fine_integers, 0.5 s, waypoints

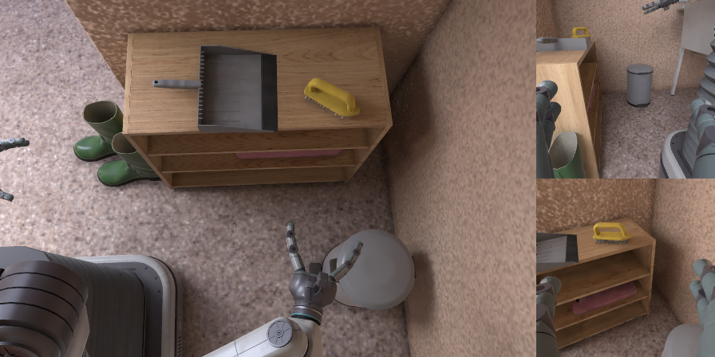R 194 -676 797, 90 -31 -30, -34 -94 -3, 126, tips 0 -75 146, 12 74 147, -12 74 147. L 430 90 645, -15 -99 -7, -99 15 -6, 126, tips 0 75 145, 12 -74 147, -12 -74 147. Camera 88 -535 1676, 27 -3 -96, -4 -100 2
19449,-67583,79705,23623,-4309,17318,12610,0,-7488,14559,1152,7362,14675,-1152,7362,14675,42980,8998,64502,11142,-13752,11134,12610,0,7515,14544,1152,-7410,14652,-1151,-7410,14652

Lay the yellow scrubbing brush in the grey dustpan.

19434,-67614,75134,23618,-4297,17327,12610,0,-7487,14560,1151,7360,14675,-1152,7361,14675,43025,9003,60018,11129,-13739,11148,12610,0,7516,14543,1152,-7411,14652,-1151,-7410,14652
